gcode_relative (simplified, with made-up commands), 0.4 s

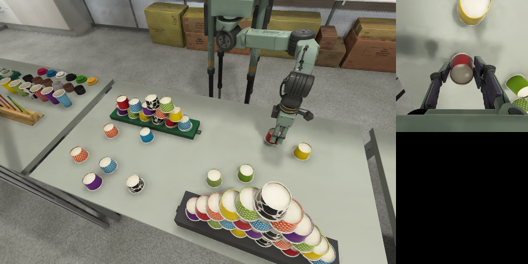R 698 325 888, 0 0 -100, 100 0 0, 50. Base. Camera 1234 217 1517, -57 -26 -78, -33 94 -7

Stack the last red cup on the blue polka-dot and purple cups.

G91 G1 X3.0 Y-56.7 Z27.4 A0.0 B0.0 C0.0 S49.9
